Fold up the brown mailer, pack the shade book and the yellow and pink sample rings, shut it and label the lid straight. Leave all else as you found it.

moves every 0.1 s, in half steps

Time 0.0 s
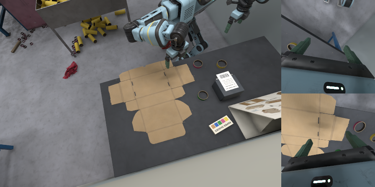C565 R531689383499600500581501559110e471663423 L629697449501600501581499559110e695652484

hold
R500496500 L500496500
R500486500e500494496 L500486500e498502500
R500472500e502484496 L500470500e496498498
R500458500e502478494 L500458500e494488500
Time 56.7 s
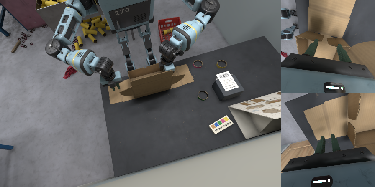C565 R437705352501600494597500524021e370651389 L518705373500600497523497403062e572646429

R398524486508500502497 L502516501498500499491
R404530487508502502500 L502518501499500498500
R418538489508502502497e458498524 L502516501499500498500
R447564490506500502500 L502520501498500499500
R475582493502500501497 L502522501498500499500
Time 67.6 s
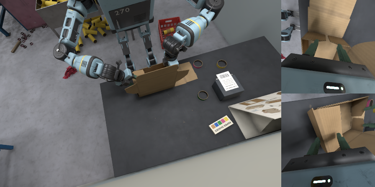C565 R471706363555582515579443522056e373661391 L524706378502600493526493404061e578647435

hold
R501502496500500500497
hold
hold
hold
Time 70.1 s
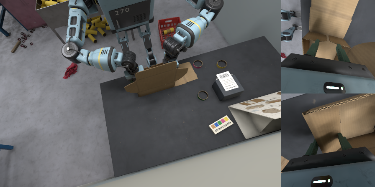C565 R474713364510599488596493527057e392653383 L524706379501600496527496404056e578647434

R489538493471502509500
R493534496470500503490 L503526497
R489530495474500497486 L503524497500500500500
R489524495479498494478 L502518499502500501503e500500500
R488518497488500497500 L501514498502500501500
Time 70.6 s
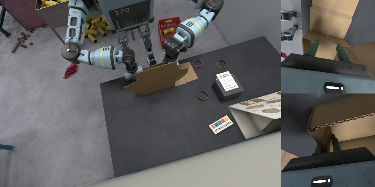C565 R470719362510593464596500527022e389656385 L524706379501600498527497404058e578647434

R492508498497500497490e487496501 L500512500504500501500
R489508495500500500490 L499510502
R487506495499500502490
R489508495
R493508496501500502500
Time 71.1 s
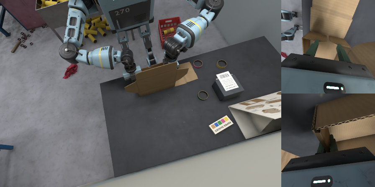C565 R469719362511592463596499527012e387655385 L524706379501600498527498404058e578646434

R493508496501500502494
R493508496501500502494
R496508499501500502495
hold
hold
R496522499496502499507
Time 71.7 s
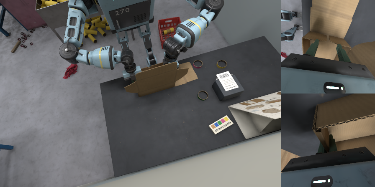C565 R468719362510593464596500528009e387655385 L524706379501600498527498404058e578646434

R496534499490502497500
R496544499492500498500
R498544501498500499507
R496534501
R496532499499500502510
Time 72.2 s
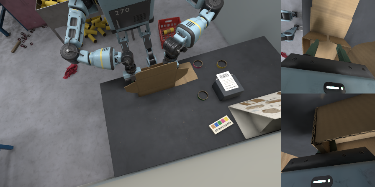C565 R469722362512591460596500527010e387658386 L524706379501600498527498404058e577646434

R492530498497500505506
R489528495493500511511
R489528495492500514500
R489528495493500513500
R491526496492500508500
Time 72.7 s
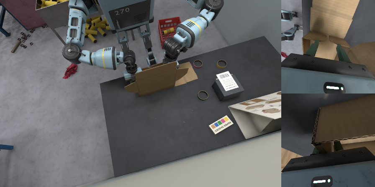C565 R467722362504591459596508527031e390657385 L524706379501600499527498404058e577646434

hold
hold
hold
L510480503502492501500
L522456504502480501487
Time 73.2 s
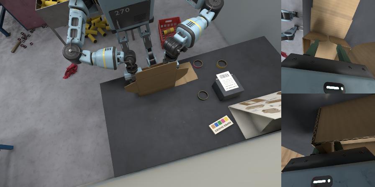C565 R467722362503591459596510527031e390657385 L525705380501600499529499404059e578646434

L548466504500456500500
L572498509499432502478
L586518512501420502500e543504549
L586520512502418501489e539502548
L586520512502416501500e535504547
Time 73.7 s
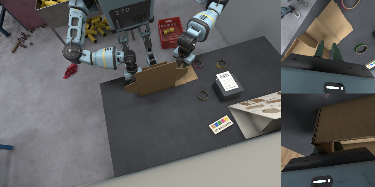C565 R467722362503591459596510527031e390657385 L543703383501600500578499438022e588644444

L586522512500418500488e533506548
L586520510500418500500e531504547
L584522512501418502490e526504544
L578528510501422502500e521508539
L564536509500434500500e515510531
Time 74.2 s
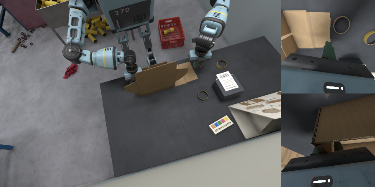C565 R467722362503591458596510527031e390657385 L565708386500600500600500509000e595646456

L540564504501460498500
L521580499
L504572499500498500500
L501548498
L499524498
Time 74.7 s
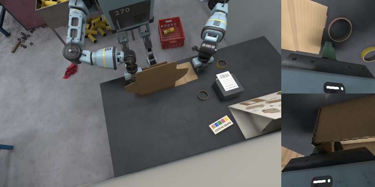C565 R467722362503591459596510528031e390657385 L571725387500600500596500527000e595653458

L501510498
hold
hold
L488504505
L477502510500502500500
L475500508
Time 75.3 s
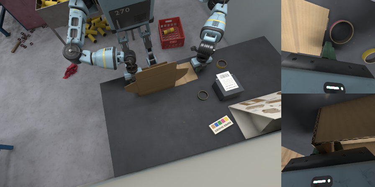C565 R467722362503591459596510527031e390657385 L569725388500600500596500527000e595653458

L483500502
L491492496498500508500
L495480495495500517500
L489466493492500531500
L484458492489500541500
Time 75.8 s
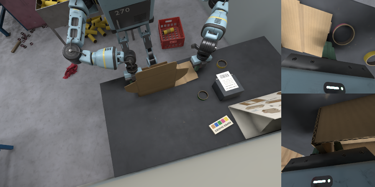C565 R467722362503591459596510528031e390657385 L566721389488599497596512527000e597652462

L473454491487502548500e516494533
L462454488484502554500e513496530
L454458486483500556500
L452468485486500554500
L462498488490500537500
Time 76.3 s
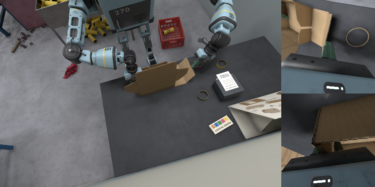C565 R467722362503591458596510528031e390657385 L557709386445582485579557522000e599653469

L473526491495500519500
L474532489
L476520490499500504511
L474502489499500504500
L470488490499500504520
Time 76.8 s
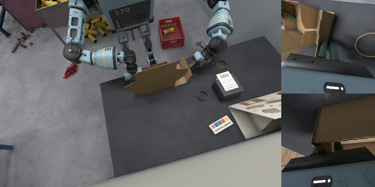C565 R467722362503591459596510527031e390657385 L551713385438576483573565520010e597657468

L462472488499500504500
L458464487499500504517
L450466485499502504500
L446476484499502504511
L444488483499500504500e492500477
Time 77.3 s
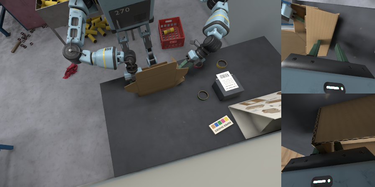C565 R467722362503591458596510528031e390657385 L539705382435574482571568519050e596657464

L446498484499500504500
L447506482
L446512484503500497500
L450512485508500479500
L456512486513502460517
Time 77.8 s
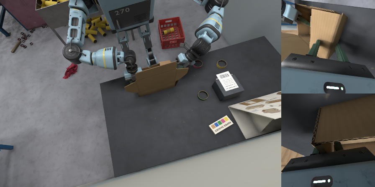C565 R467722362503591459596510528031e390657385 L525706378438577483574564521051e592658456

L462514488517502442500
L471516490517500434500
L483510493513500450500e454464432
L493506494507500473500
hold
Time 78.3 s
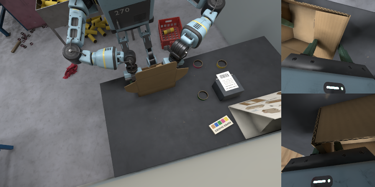C565 R467722362503591459596510527031e390657385 L519708376476597493594525526068e581649438

L501504498501500496500
hold
L501502498
L501504498501500498504
L499514498495498486500
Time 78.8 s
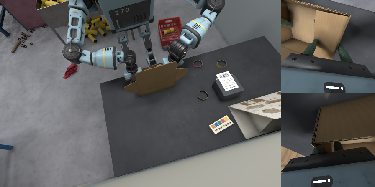C565 R467722362503591459596510527031e390657385 L519708376478597494594522526072e580649437

L497526495489496472490
L503532497483496469500
L509532498481498470481
L510534501478498475500
L508534502475500483490
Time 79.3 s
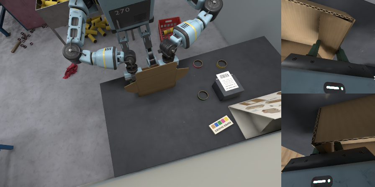C565 R467722362503591458596510527031e390657385 L521715376505597478596502527049e578649435

L512530503478500490486
L512524501481500495478
L510514501488500499500
L506510502496500501490
L508508502500500500490e509496506
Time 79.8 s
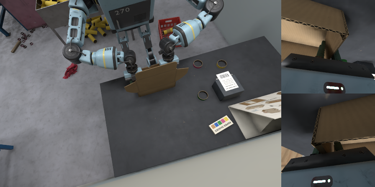C565 R467722362503591459596510528031e390657385 L525718377511593464596499527018e581652439

L510506503501500502491e509494506
hold
hold
L504502501501500498493
L504502499501500498494
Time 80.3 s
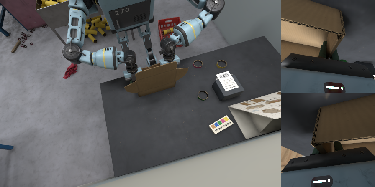C565 R467722362503591459596510528031e390657385 L526719378510592463596500526010e582651439

L502502499502500501495
L502502499502500501495
L502502499500500500495
hold
hold
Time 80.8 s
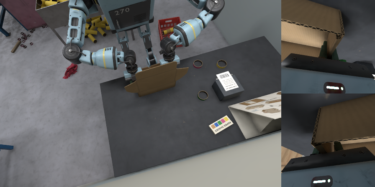C565 R467722362503591459596510528031e390657385 L526719378510593464596499526008e582651439

hold
hold
hold
hold
L501514498494500500507
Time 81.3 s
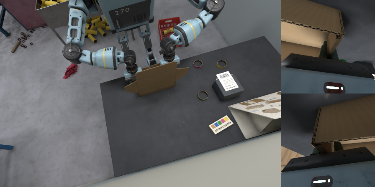C565 R467722362503591459596510528031e390657385 L526719378511593464596499526008e582651439

L501528498490500499500
L501538498492500498507
L501544498
L501536498
L501532498502500501510
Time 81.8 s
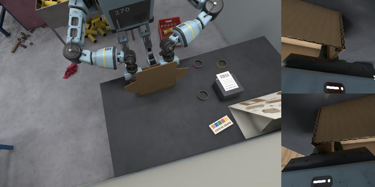C565 R467722362503591458596510527031e390657385 L526722378512591460596500527009e581654440

L504528499501500496506
L509524498501500488512
L511524499500500484500
L511522499500500485500
L509522498499500489500
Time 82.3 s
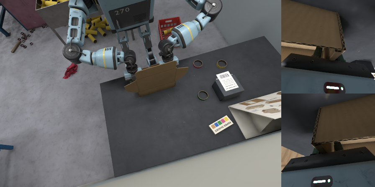C565 R467722362502591459596510527031e390657385 L527722378518591463596492526031e579653438

R495520497496502499505 L505516497497500495504
R498484499501502496500 L503480497498500501500e506484500
R500440500506502493506 L499438496502498509506e516462502
R502400499515502491500 L497404497509498515500e518448503
R495400505524500494500 L500404508520500518503e517448505
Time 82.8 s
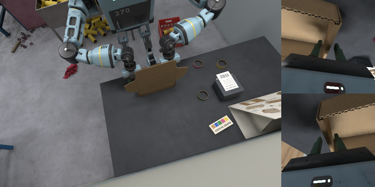C565 R467711362505594465596504526042e387651383 L527711378513593467596496527041e582647438

R469426498523500498500 L522426518523500514500
R440454484518500501500e445466506 L547450525522500512500
R417476476512500501500e428474516 L571472535521500508500
R404488473506500500503e419482524 L581486540517500505500
R398496471504500501500 L553496526510500503500
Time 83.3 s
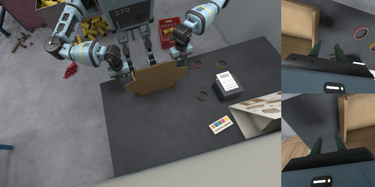C565 R450698357506598479596500527042e372643386 L541698385504599485596500526044e592638448

R399500467506500502500 L518500509
R406502457506500502500
R413502444506500502500
R420502435
R427502431504500501500e483488510
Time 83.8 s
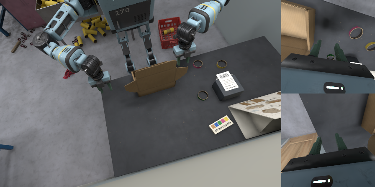C565 R425698345505599484596500527045e357641393 L543697387504599486596500526044e593638450

R431502432504500501500
R440500439504500501500
R459504460
R481502478
R494500492
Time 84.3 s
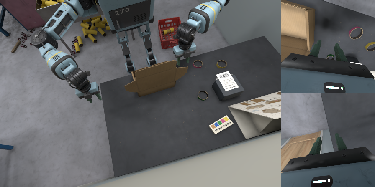C565 R412698331504599487596499527045e356640394 L543698387504599487596500526044e593638450

hold
hold
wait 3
L501502502
R499500502
hold
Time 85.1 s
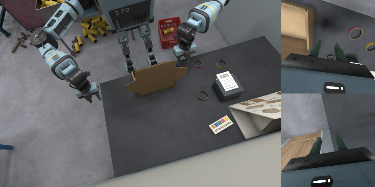C565 R412698331504599486596500527045e356640394 L543698387504599486596500526044e593638450

hold
R500502500
hold
B502504500
B506512500
B510520500
R507500498501500502500 B513526500
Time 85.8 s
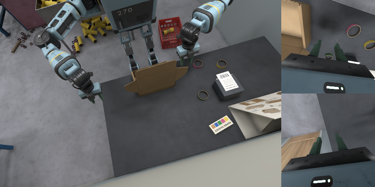C565 R418698330504599486596500527045e361640393 L549698386504599486596500526044e598638449

R504500499 B515530500
B516531500
B516531500
B514528501
B511523501
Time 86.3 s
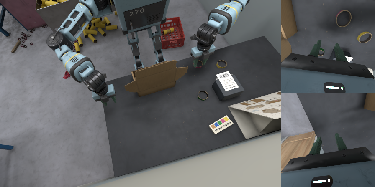C565 R437698326503599487596500527045e379640389 L568698382504599487596500527044e616638445

B508516500
B504508499
B505502500
B515499500
B529499500
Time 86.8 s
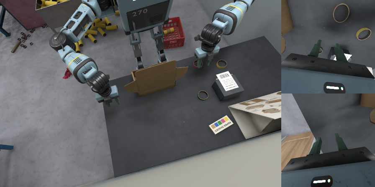C565 R440697323504599486596500527045e384640385 L571697378504599486596500526044e621638442

B543500500
B553501501
B559501501
B559500500
B556500500
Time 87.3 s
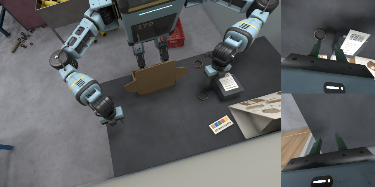C565 R449698293503599487596500527045e392640358 L579698349504599487596500527044e628638415

B548500500
B538500500
B524500500
B510500500
hold
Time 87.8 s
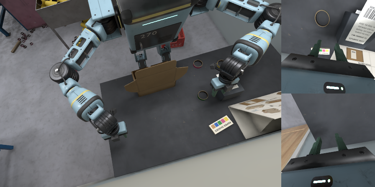C565 R452699278503599487596500527045e396640341 L583698334504599487596500527044e633638398

hold
hold
hold
hold
hold
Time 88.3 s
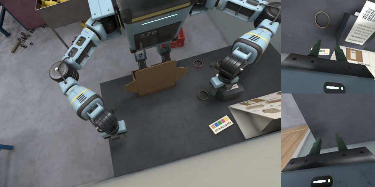C565 R452698279503599487596500527045e396640342 L583698335504599487596500527044e633638398

hold
hold
hold
L500500477501470502512
L500500454503438505524
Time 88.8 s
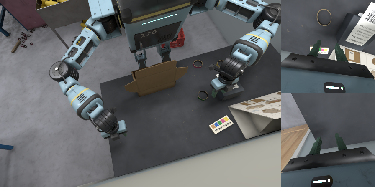C565 R452698279503599487596500527045e396640341 L583698332505599488591501541054e632639397

L498500444502426507500
L498500444502426507519
L502500447502426507500e465500460
L502500447502426507506e465498462
L504500447502428507500e464502464
